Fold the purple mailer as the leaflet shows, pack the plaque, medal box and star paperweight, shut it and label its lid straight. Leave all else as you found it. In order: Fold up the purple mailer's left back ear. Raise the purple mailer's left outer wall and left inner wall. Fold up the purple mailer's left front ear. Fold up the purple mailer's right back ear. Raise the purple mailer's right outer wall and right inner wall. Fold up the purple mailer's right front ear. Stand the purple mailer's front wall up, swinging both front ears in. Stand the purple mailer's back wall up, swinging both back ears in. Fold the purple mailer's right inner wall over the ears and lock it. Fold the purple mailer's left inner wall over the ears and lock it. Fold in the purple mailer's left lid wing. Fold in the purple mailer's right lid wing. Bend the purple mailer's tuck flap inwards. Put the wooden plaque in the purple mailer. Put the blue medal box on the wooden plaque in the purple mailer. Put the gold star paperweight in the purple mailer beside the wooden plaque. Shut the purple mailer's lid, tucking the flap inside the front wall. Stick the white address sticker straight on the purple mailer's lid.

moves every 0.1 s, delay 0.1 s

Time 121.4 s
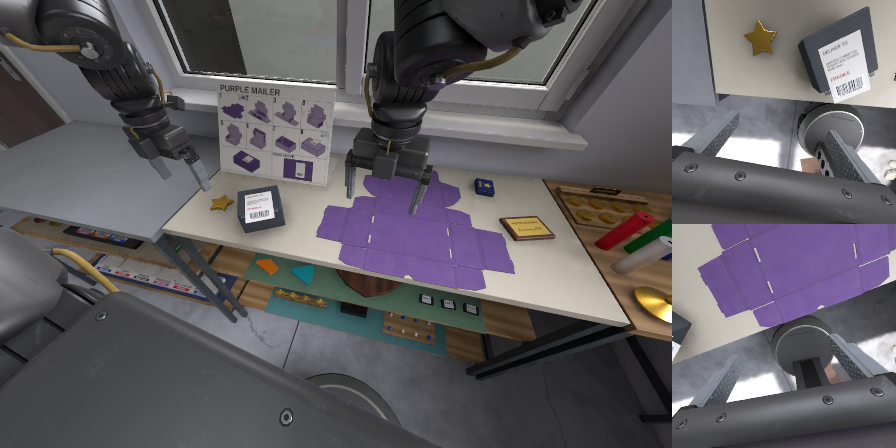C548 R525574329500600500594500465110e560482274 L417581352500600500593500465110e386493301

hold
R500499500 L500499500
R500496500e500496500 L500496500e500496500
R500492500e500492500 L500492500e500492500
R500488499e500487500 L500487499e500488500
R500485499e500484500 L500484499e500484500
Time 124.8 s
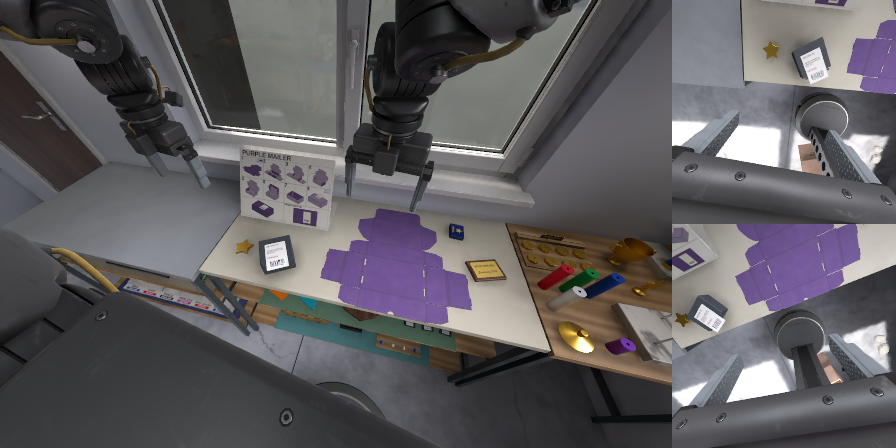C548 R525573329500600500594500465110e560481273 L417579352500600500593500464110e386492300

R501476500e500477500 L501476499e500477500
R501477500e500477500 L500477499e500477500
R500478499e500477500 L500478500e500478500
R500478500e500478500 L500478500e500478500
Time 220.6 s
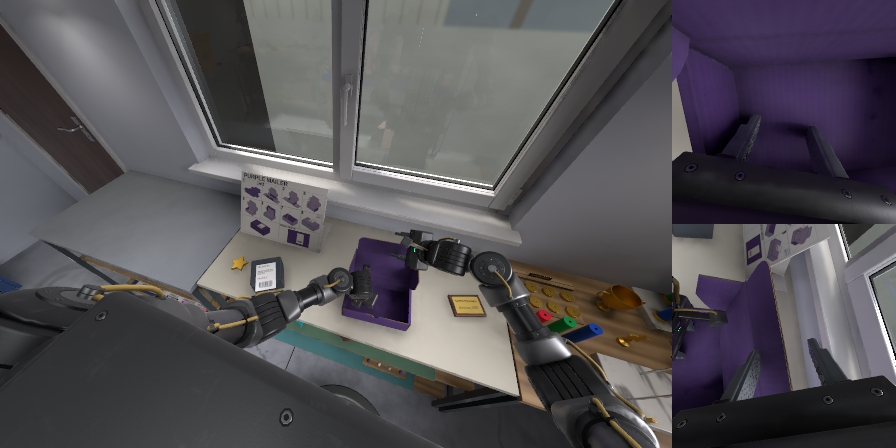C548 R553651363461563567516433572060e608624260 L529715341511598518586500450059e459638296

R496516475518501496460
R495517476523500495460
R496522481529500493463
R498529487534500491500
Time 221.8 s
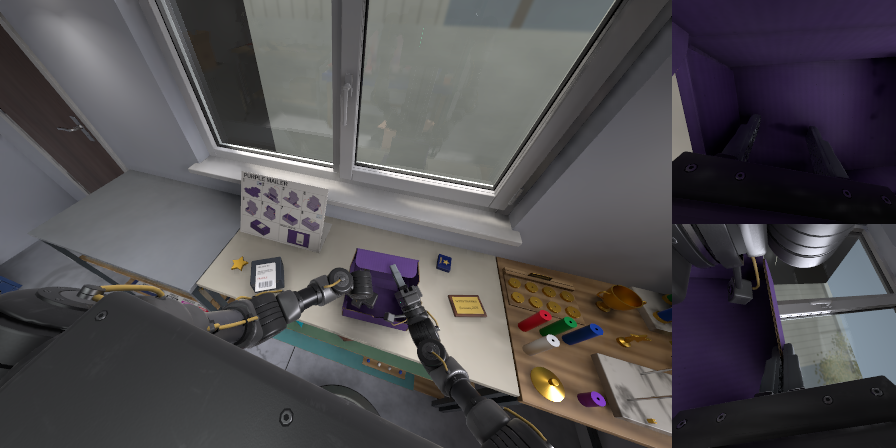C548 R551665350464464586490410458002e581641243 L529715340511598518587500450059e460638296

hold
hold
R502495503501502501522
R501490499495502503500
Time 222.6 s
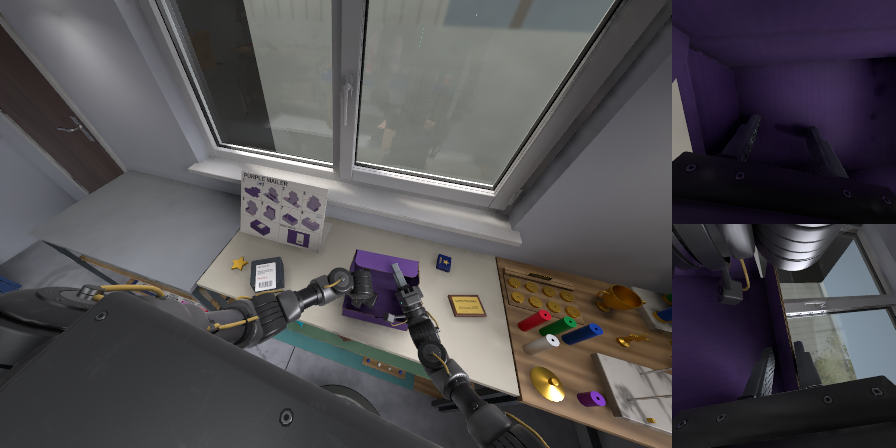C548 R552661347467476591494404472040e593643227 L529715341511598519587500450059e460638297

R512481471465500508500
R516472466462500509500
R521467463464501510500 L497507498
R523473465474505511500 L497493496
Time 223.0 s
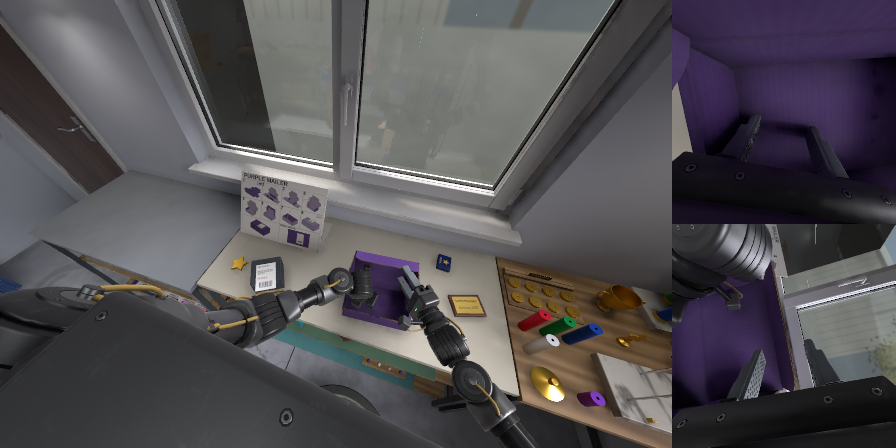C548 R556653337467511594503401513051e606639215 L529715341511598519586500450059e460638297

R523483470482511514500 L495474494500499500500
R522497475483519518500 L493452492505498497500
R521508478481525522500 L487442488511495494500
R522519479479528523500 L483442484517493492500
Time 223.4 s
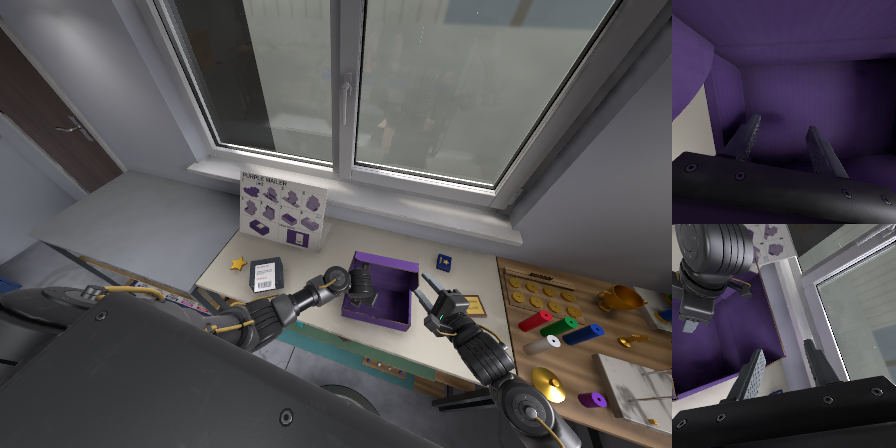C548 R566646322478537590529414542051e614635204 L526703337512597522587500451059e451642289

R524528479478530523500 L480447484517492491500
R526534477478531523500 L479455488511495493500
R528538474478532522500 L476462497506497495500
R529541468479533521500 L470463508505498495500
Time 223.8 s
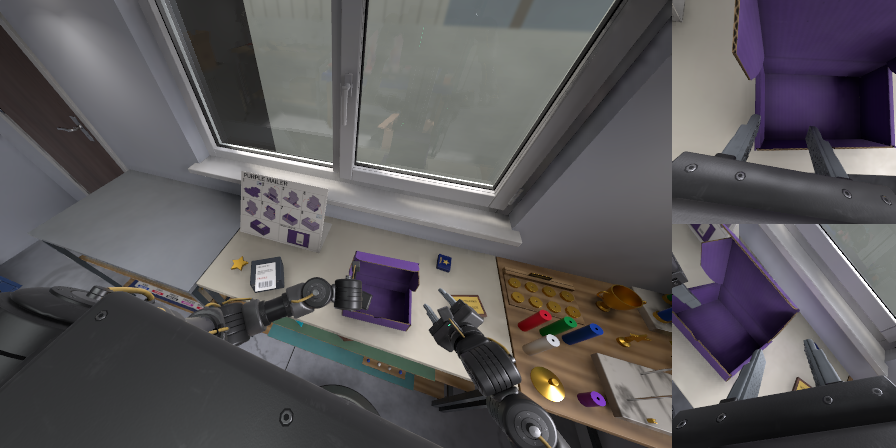C548 R574655315496555583565438545051e610637200 L521685332518590540591500458059e437641291

R531542462481534520500 L463462520508498494500
R532543457483536520500 L458463532510498493500
R533542453485537520500e484500471 L456466542512498494500
R532539450488537520500e475501467 L457469549512498495500e460484512
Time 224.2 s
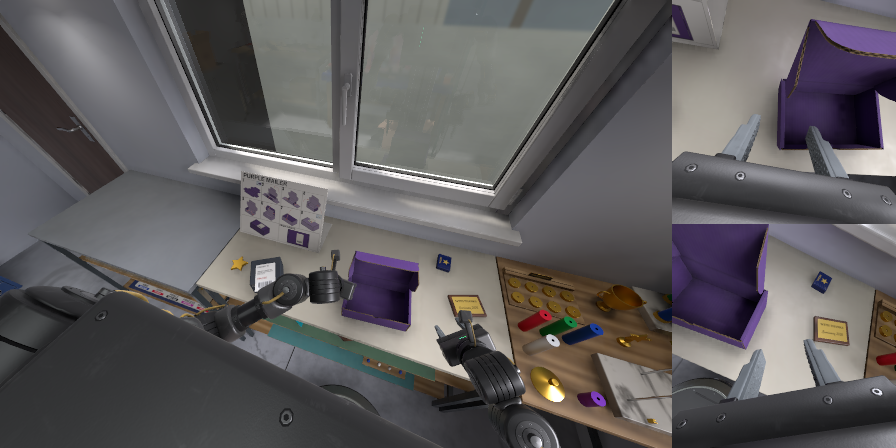C548 R587673300512578562595473515051e603638190 L505670341525583550592496461059e421640284

R531534448490536519500e464503467 L459471553512498497500e463481519
R525525451494532517500e459504471 L462474555511498498500e470482518
R519517459496526513500 L464476553510497499500
R510508477498515507500 L467479547508497499500
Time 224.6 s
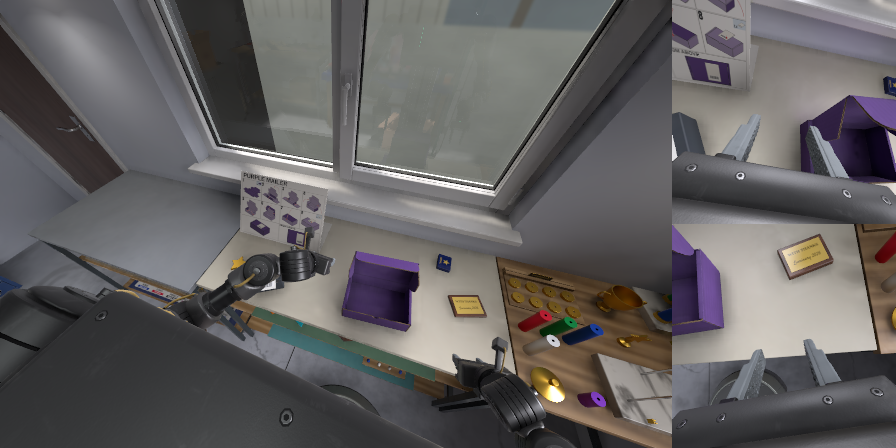C548 R599685280516588545596497473051e589639178 L490659360526573563593499463059e409633291

R504503492 L474483536506498499500
L485490521504499499500
hold
hold
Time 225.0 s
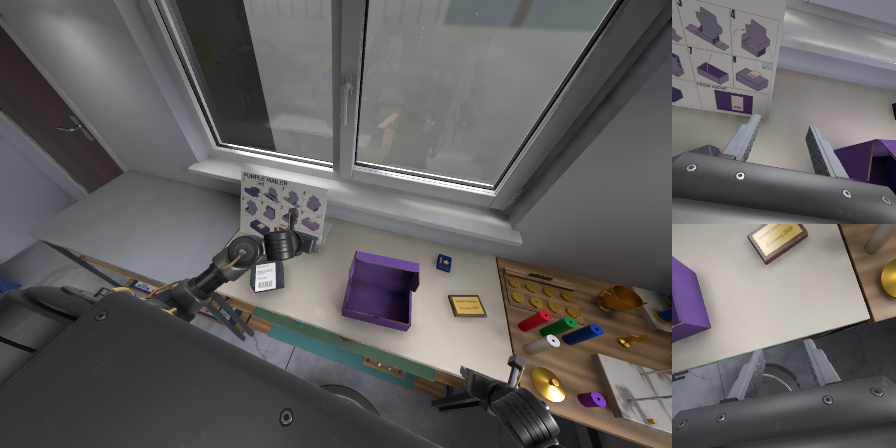C548 R600686276516589543593500464051e588639177 L481654372526568568594500465059e405630293

L501499499
hold
hold
R499500500
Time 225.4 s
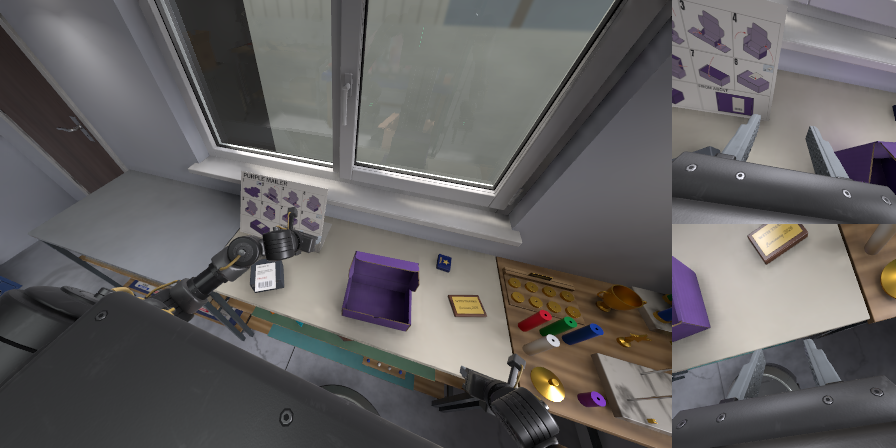C548 R600686276516589543594500465051e588639178 L481654372526568569594500465059e405630293

R499499499 L500500498
hold
R500499499
hold
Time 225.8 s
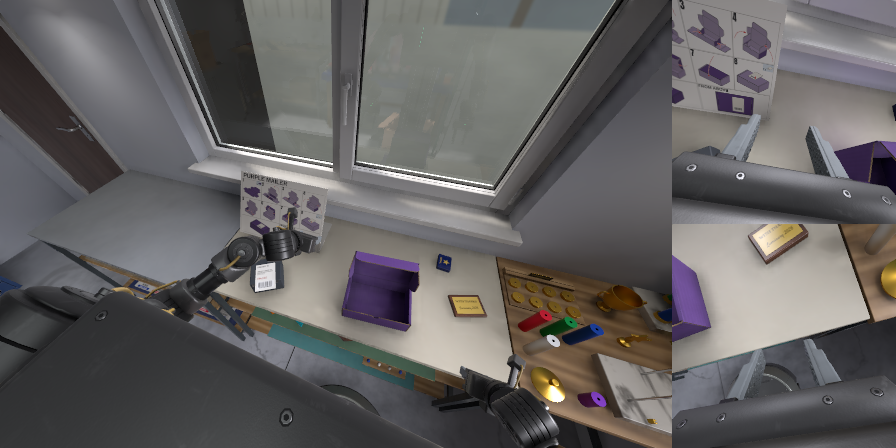C548 R600686276516589543594500465051e588639177 L481654372526568569594500465059e405630293

hold
B500500501
B500500509
B500500522
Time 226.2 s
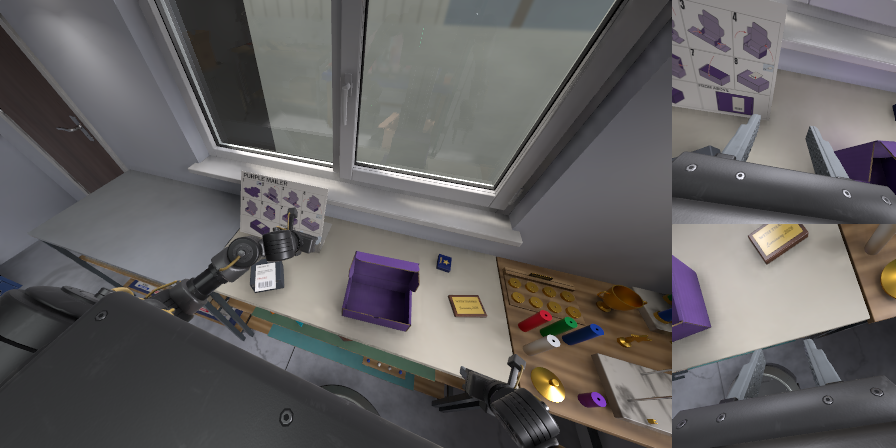C548 R600686276516589543594500465051e588639177 L481654372526568569594500465059e405630293

L499500500 B500500537
R499499501 L498500500 B500500549
B500500560
L498500500 B500500569
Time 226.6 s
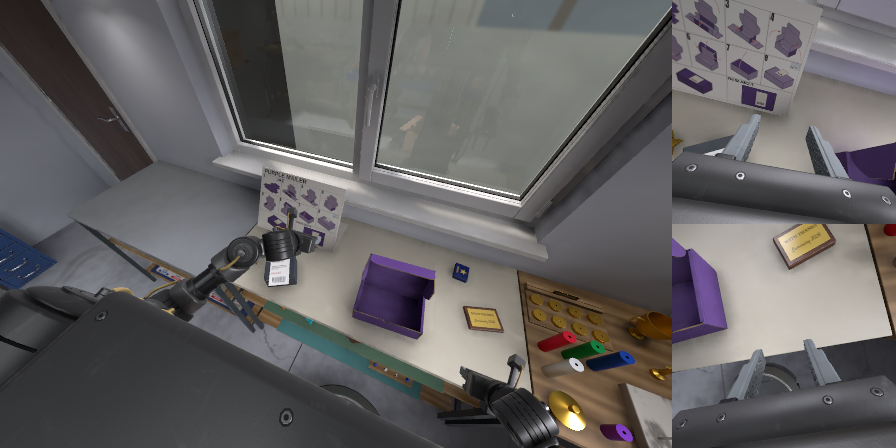C548 R600686276516589543594500465051e587639175 L481654372526568569594500465059e406630295

B500500575
R500500500 B500500579
B500500580
R499500501 B500500578
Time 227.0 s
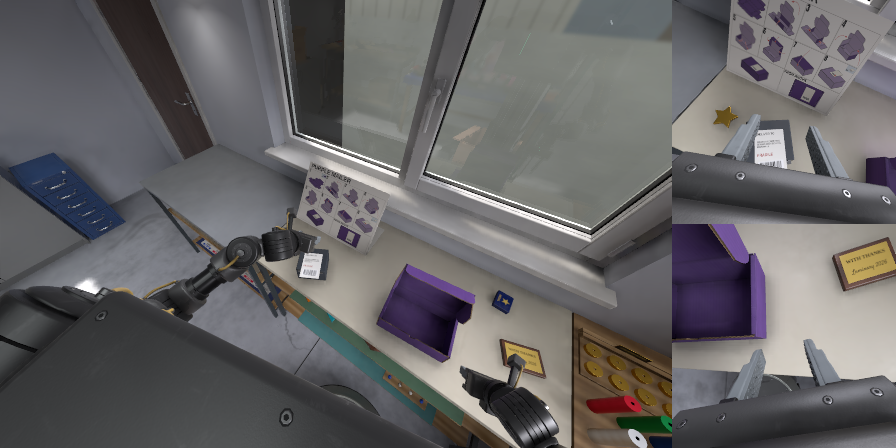C548 R600686276516589543594500465051e587639175 L480654372526568569594500465059e407630295

B500500574
R500500500 B500500567
B500500558
R501500499 B500500546
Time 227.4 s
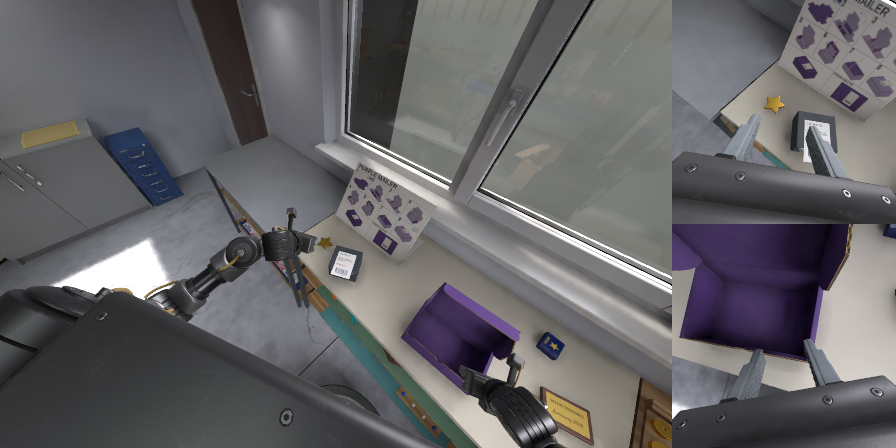C548 R600686276516589543594500465051e587639176 L481654372526568568594500465059e406630294

R501500499 B500500534
L501500500 B500500520
R501500499 L502500500
hold
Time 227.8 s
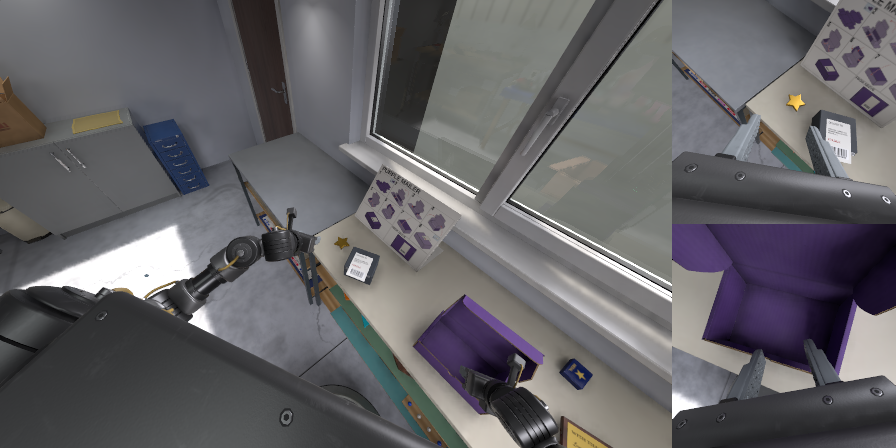C548 R600686276516589543594500465051e588639177 L481654372526568569594500465059e405630293

R501500499
hold
hold
L500500500
hold
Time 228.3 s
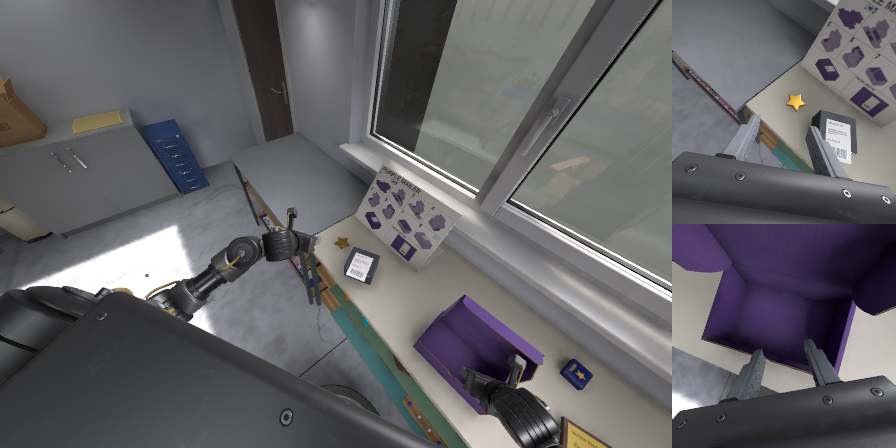C548 R600686276516589543594500465051e588639177 L481654372526568569594500465059e405630293

hold
R511501486499510502540
R522502471499521503540
R535504457499532504540
R544504452498537503540
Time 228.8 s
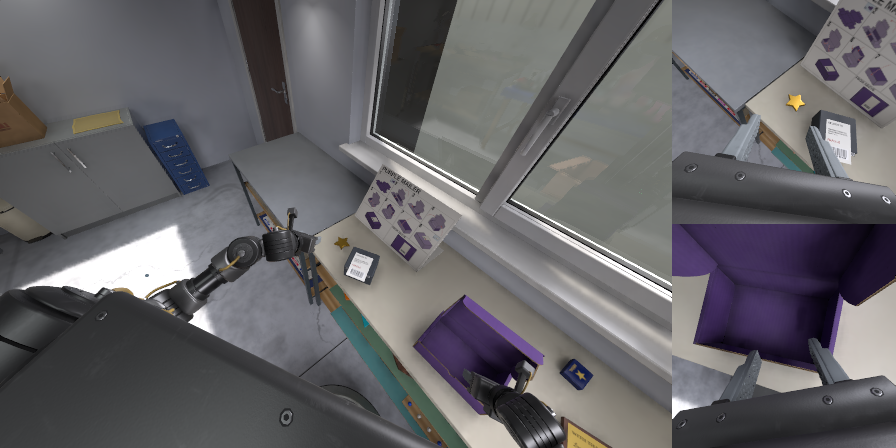C548 R605686269521590539586502449076e584637171 L481654372526568568594500465059e405630292

R553505451498541502527
R558506455497543501500
R562508462498543501500
R565509469498544501500
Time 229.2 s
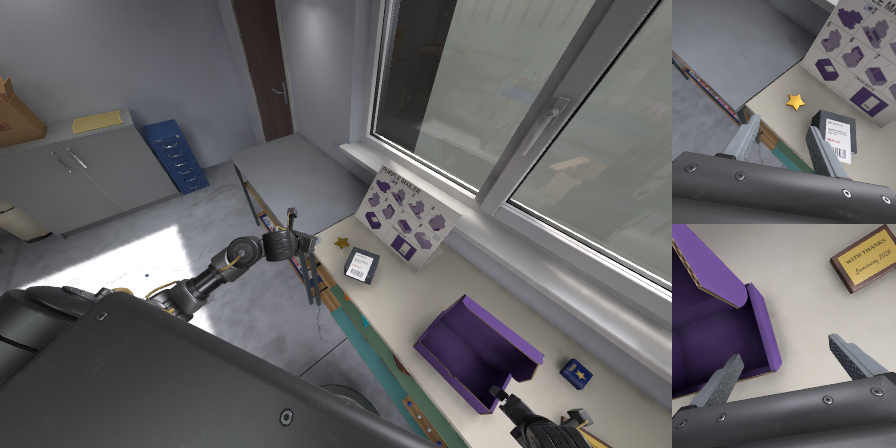C548 R622688254533591524554503416110e579636168 L481654372526568569594500465059e405630293

R566511476498544501500
R566512483497544501500
R566516487498544501500
R563519490499544501500
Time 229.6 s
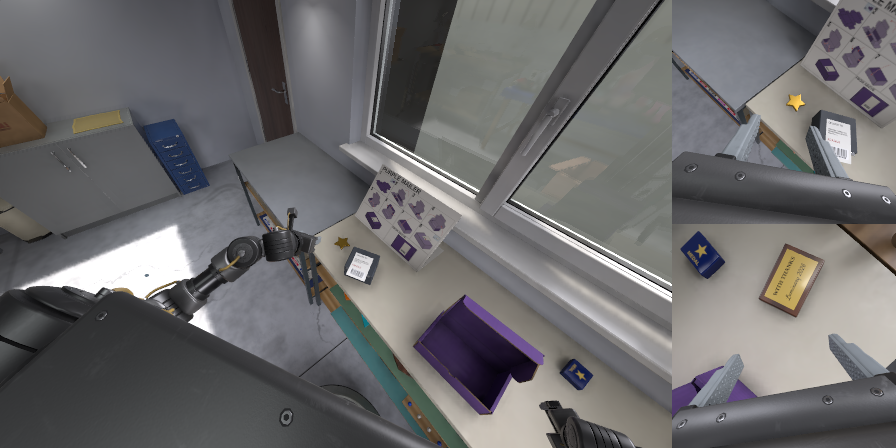C548 R647693244538593500499501400110e583640179 L481654372526568569594500465059e405630293

R556524492500538501500
R547526494501531501500
R533525494501520500500
R521521495501510500500
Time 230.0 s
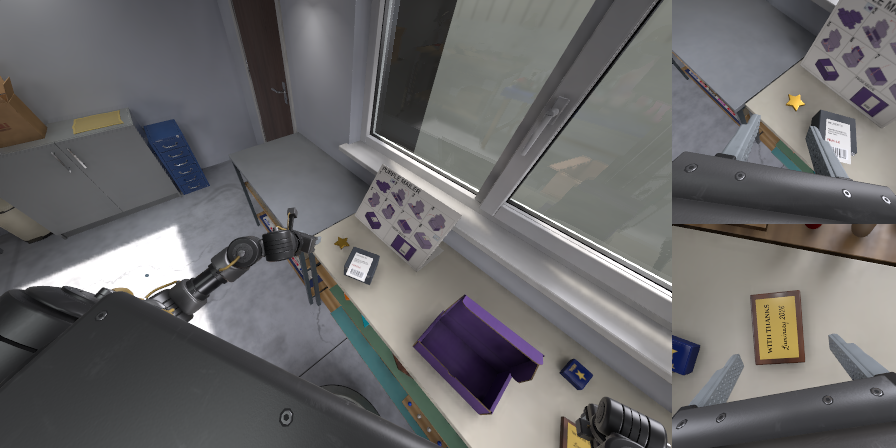C548 R668702240531593482450499413110e597641195 L481654372526568569594500465059e404630293

R510513497500503499500
hold
hold
R500499501500500500500
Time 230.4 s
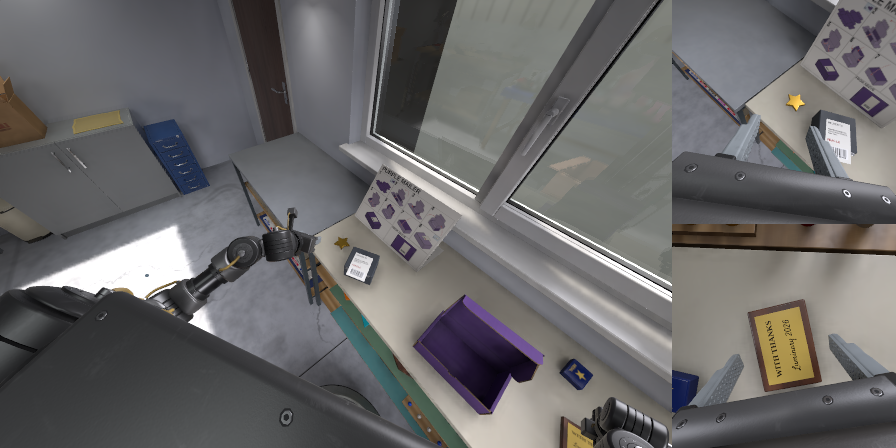C548 R674708239529593479442500418110e601640199 L481654372526568569594500465059e405630293

hold
R501504500
R501511498
R501516498
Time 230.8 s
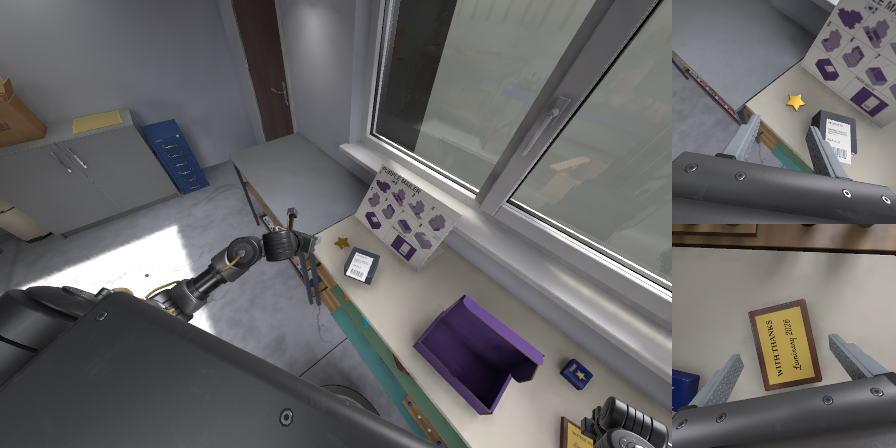C548 R674708239529593479442500419110e601640199 L481654372526568569594500465059e405630293

R500517499e503499502
R500513500500500500469
R500507500
hold
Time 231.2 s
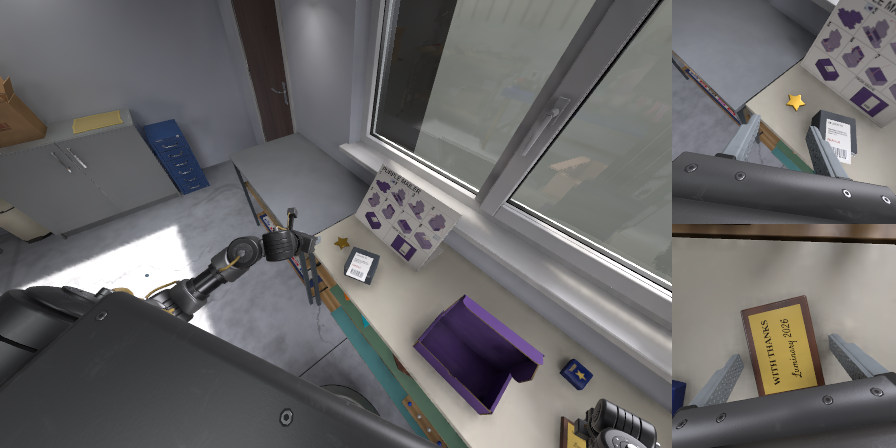C548 R674714238529593479442500419098e602640201 L481654372526568569594500465059e405630293

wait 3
R500500500500500500494
hold
hold
R497490500500499500500
R494479500500498500500
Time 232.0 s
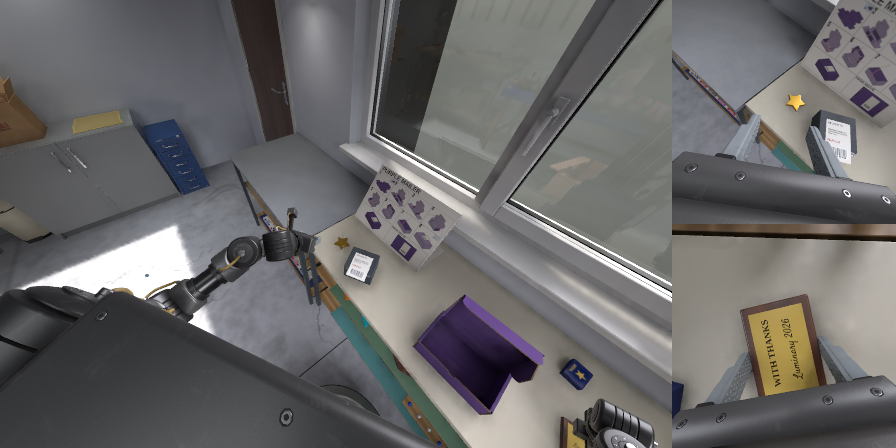C548 R674715239529593479442500419085e603640201 L481654372526568569594500465059e405630293

R485469499500495501500
R473465499500492502500
R457466500500487503500
R446469502500484503500
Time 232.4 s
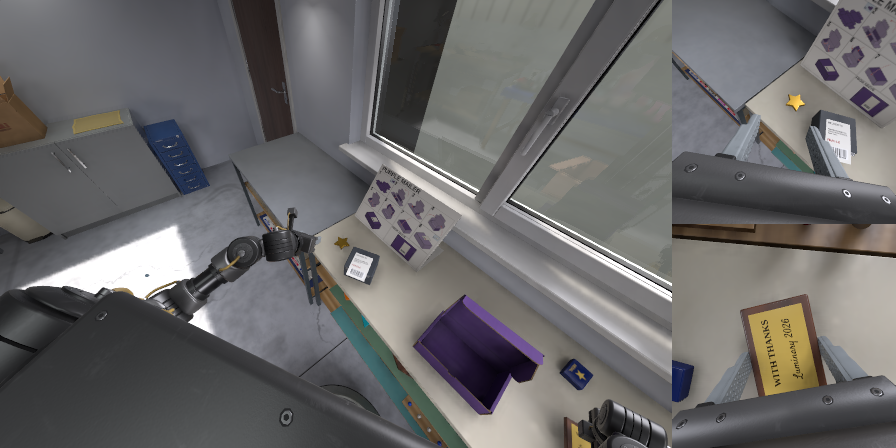C548 R667703238529594482449499414085e594642193 L481654372526568569594500465059e404630293

R437475504500481504500
R434480507500480505500
R433484511501478506500
R433486514501477506500e456501488
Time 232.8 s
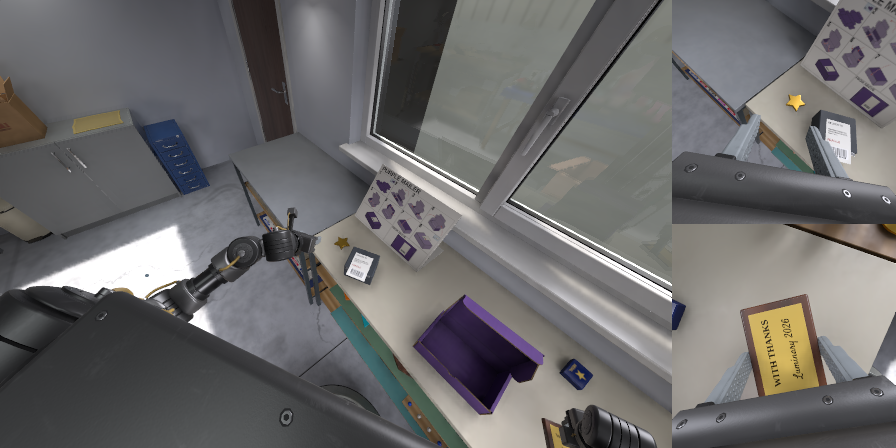C548 R643693240528595489472497404085e578643184 L481654372526568569594500465059e405630293

R433488519502476505500e460500491
R434489523502475505500e466499494
R437489531503474506500
R442489537503473506500
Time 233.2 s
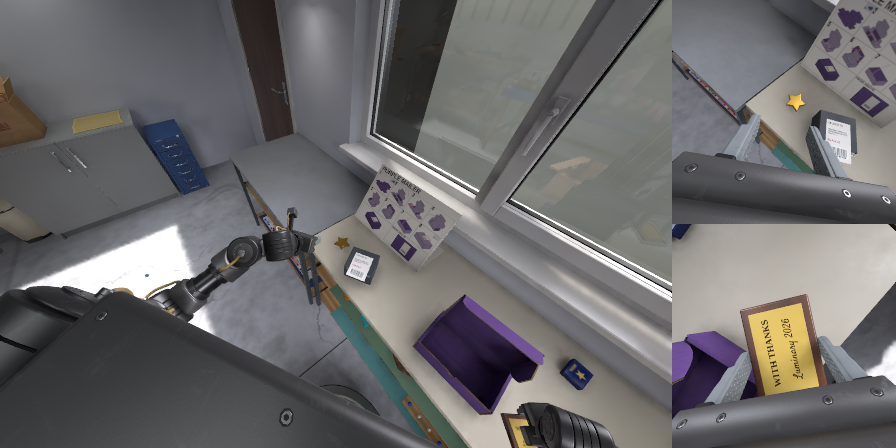C548 R618688247524597500504499400085e565642181 L481654372526568569594500465059e405630293

R451490544503473504500
R463492547503474502500
R478496549503476499500
R491501547503478497500
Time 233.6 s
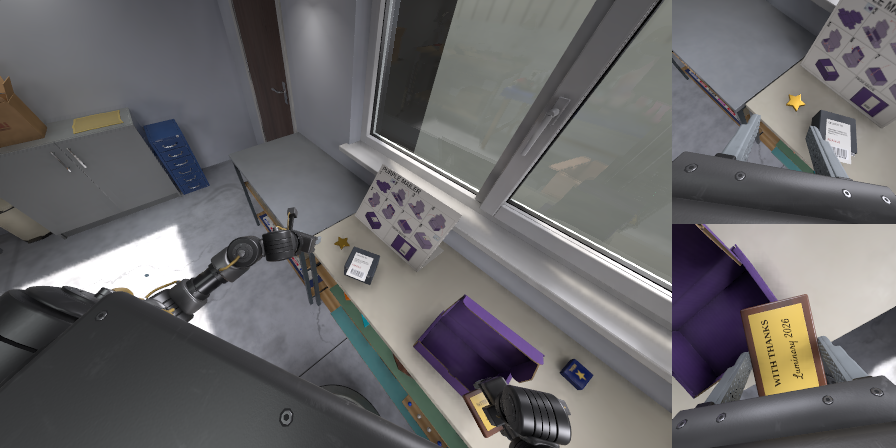C548 R602685261518598509534503406085e563644185 L481654372526568569594500465059e405630293

R504508541503480494500
R512514535504483492500
R516518525504486491500
R516518515504490492500
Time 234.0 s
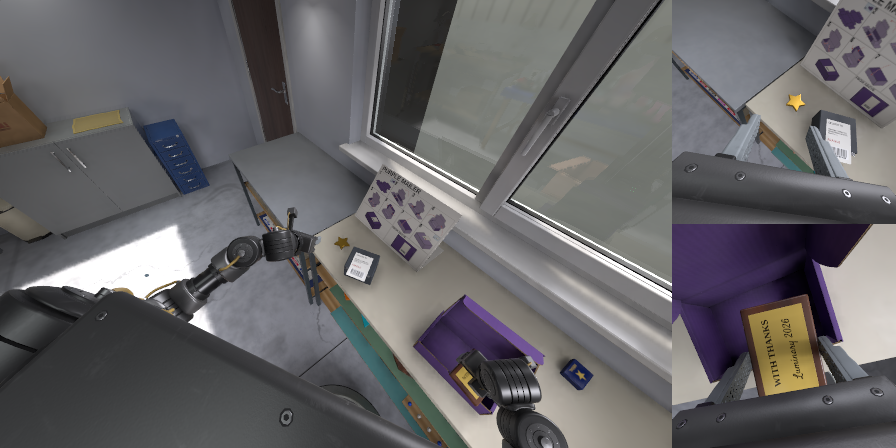C548 R601687277521596518558502419085e576645192 L481654372526568569594500465059e405630293

R511513506502494495500
hold
hold
hold
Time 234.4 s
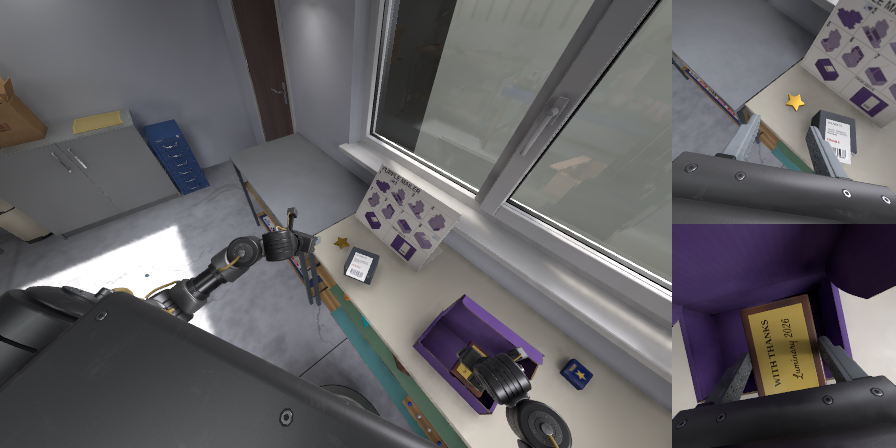C548 R605692281526594523566500425085e595641192 L481654372526568569594500465059e404630293

hold
hold
hold
R501500499
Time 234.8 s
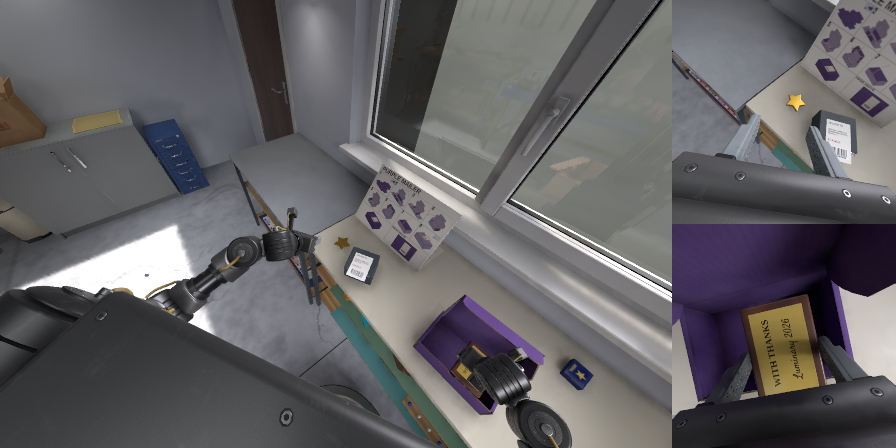C548 R605692281527594523566500425085e596641192 L481654372526568569594500465059e405630293

R501500499
hold
hold
hold
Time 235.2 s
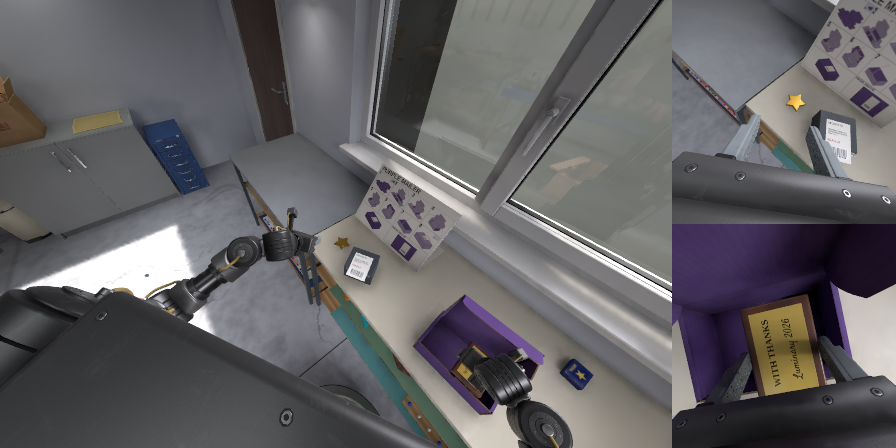C548 R606692281527594523566500425085e596641191 L481654372526568569594500465059e405630293

R511507501
R519517503
R517532503
R508541502e539486508
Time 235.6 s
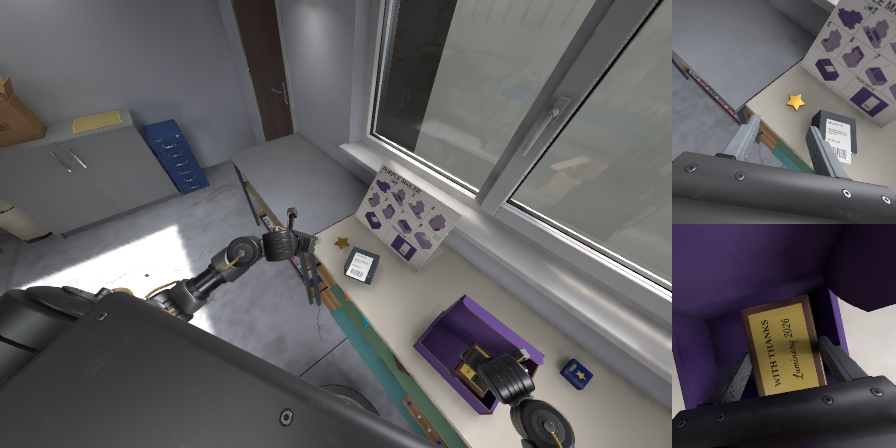C548 R610698282526594523566500425085e600640193 L481654372526568569594500465059e405630293

R503542499e533488509
R501534499e518493508
R499523499e505499506
R499513499e503499503
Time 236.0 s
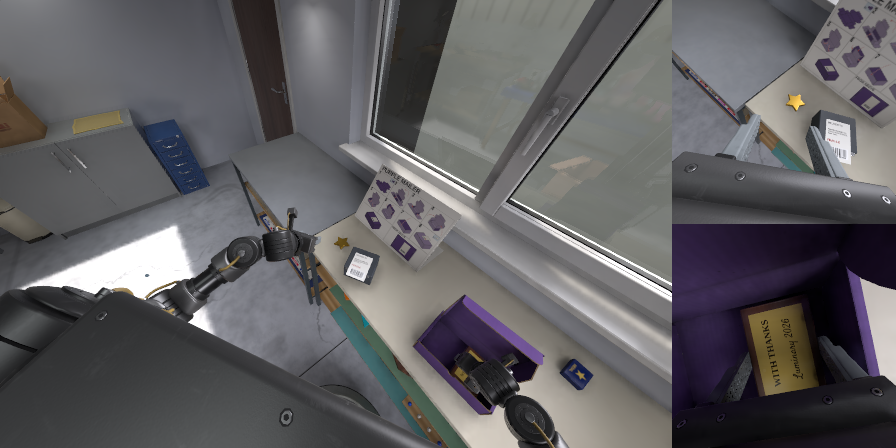C548 R611712282527594523566500425085e608637196 L481654372526568569594500465059e404630293

R499506499e501500501
R500503500500500500510e501500501
R500501500500500500508e499500500
hold
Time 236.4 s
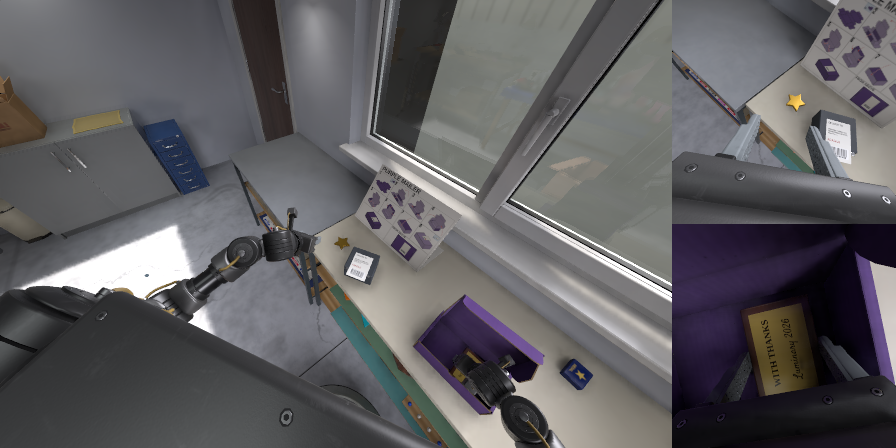C548 R611714282527593524566500425094e609637197 L481654372526568569594500465059e405630293

hold
hold
hold
hold
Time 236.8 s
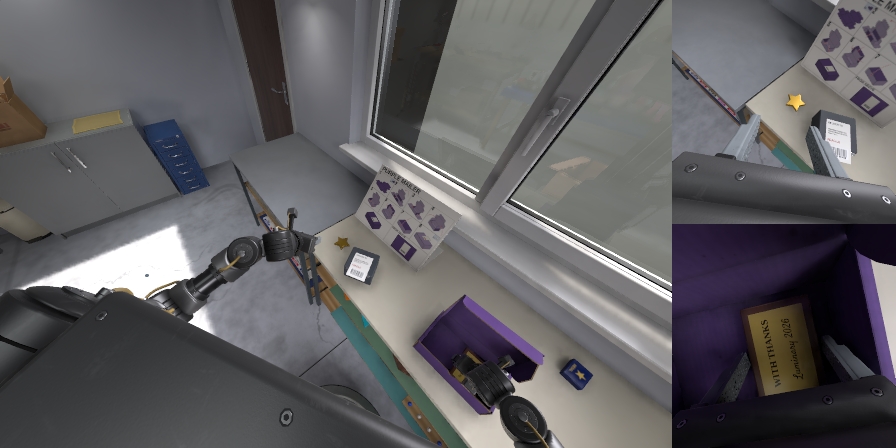C548 R611714282527593524566500425093e609637197 L481654372526568569594500465059e405630293

hold
hold
R499500500
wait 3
R500490500
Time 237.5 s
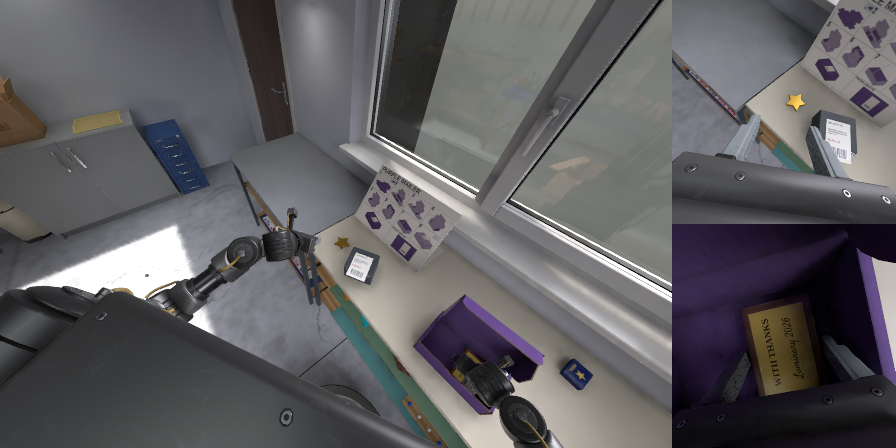C548 R611714282527593524566500425093e608637197 L481654372526568569594500465059e405630293

R500479500
R499469500
R499465499500500500497
R498462497
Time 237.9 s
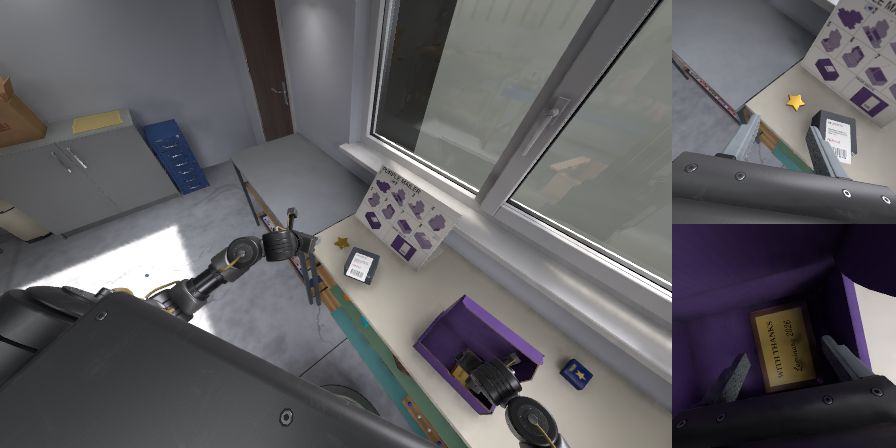C548 R611706282527593524566500425093e607637195 L481654372526568569594500465059e405630293

R499462493
R501465485499500499500
R505469476498500498500
R510476466497500497500
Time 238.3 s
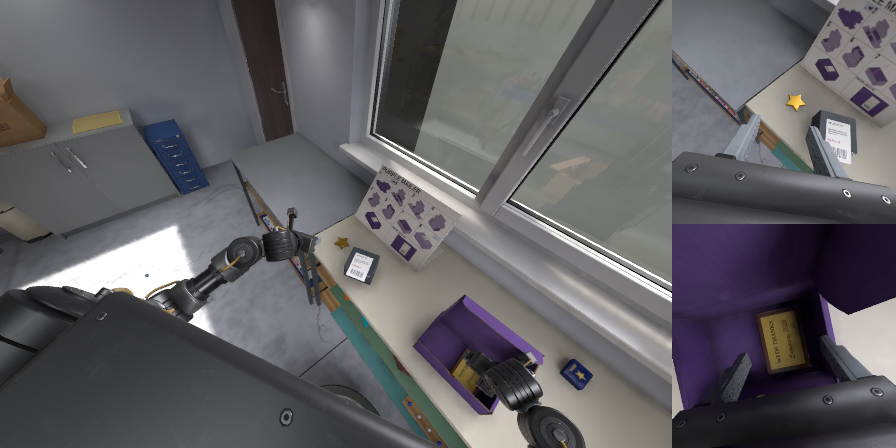C548 R611690277527593523566499425090e590642188 L481654372526568569594500465059e405630293

R515483458496500497500
R524491455496500497500
R532497457497500498500
R541503464497501498500
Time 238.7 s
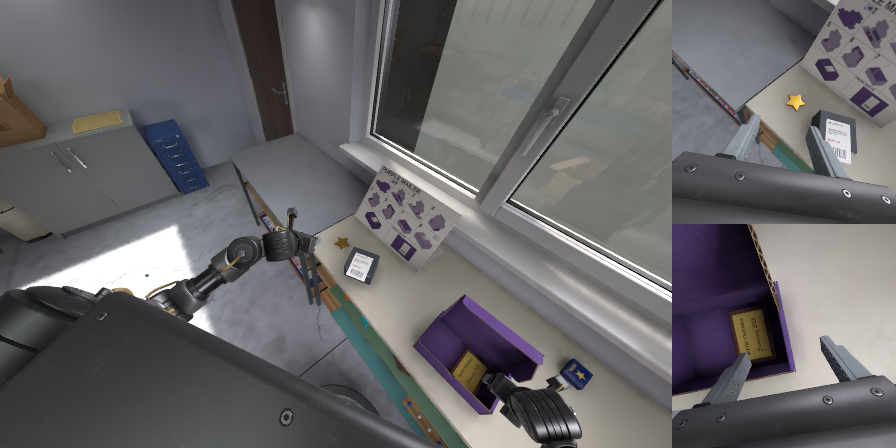C548 R619686261530593519566494425090e572643182 L481654372526568569594500465059e405630293

R546507472
R554508485499502499500
R559510495500503500500
R564510507500503500500
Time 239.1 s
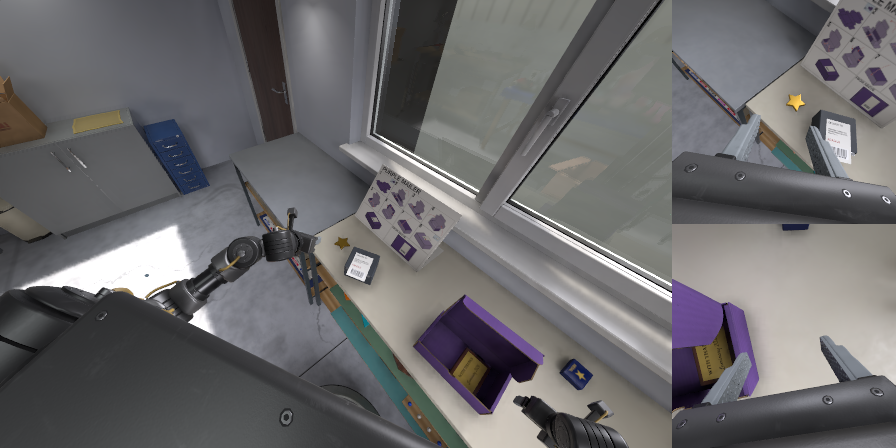C548 R639689253531593517565492424090e564646197 L481654372526568569594500465059e405630293

R565509516501503501500e559501524
R563509523502504501500e564496520
R559508529502505501500
R556510534502505501500
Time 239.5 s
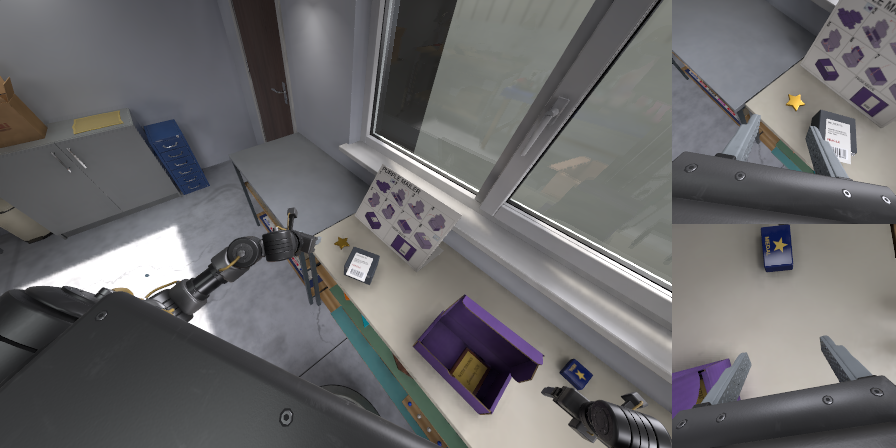C548 R662693261531594517561494421090e587645206 L481654372526568569594500465059e404630293

R554510537503505501500
R552513539503505501500
R550515539503505501500
R545519535503504500500
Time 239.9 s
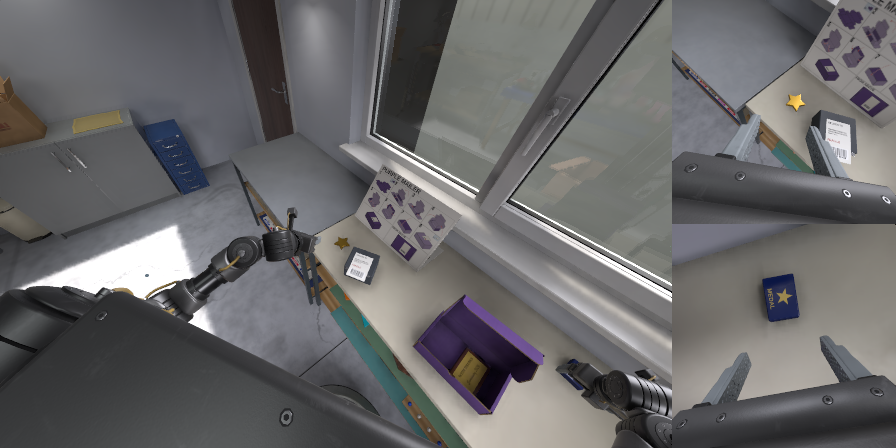C548 R683698275530594518555498417090e608638217 L481654372526568569594500465059e405630293

R538520529503503500500
R526519518
R516514510501501500500
R506508503
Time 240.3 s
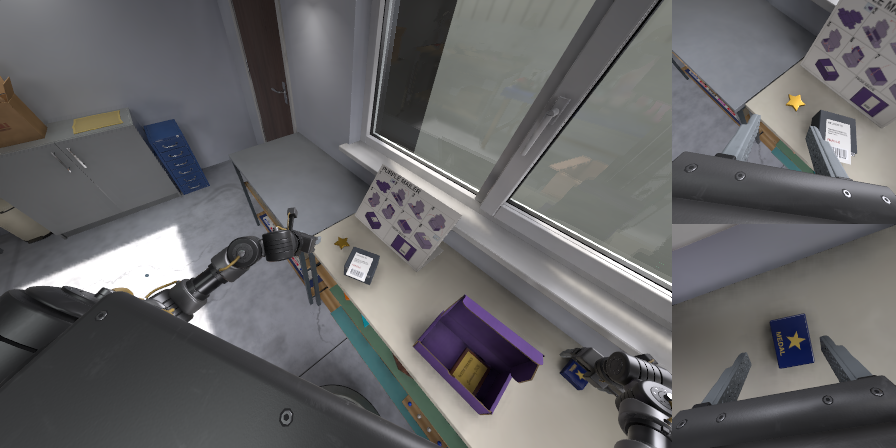C548 R694705283530594519553500415090e620630227 L481654372526568569594500465059e405630292

hold
hold
hold
hold
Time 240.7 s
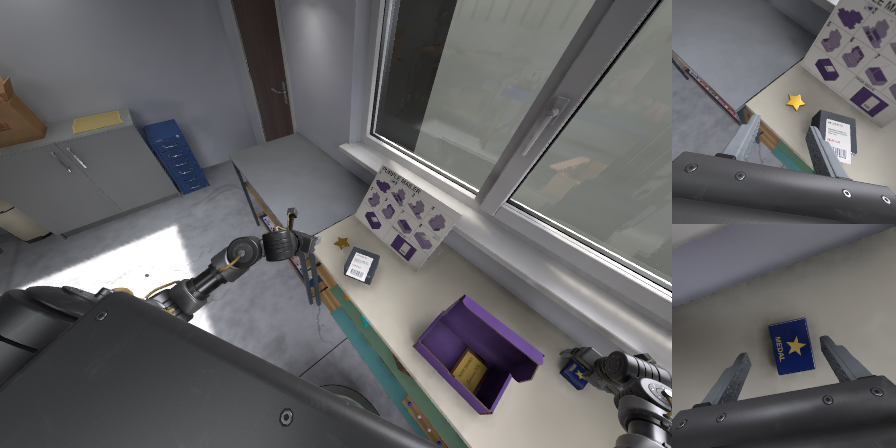C548 R695706283530593519553500415090e621629228 L481654372526568569594500465059e405630293

hold
R499501502
hold
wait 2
R502501495500501500500
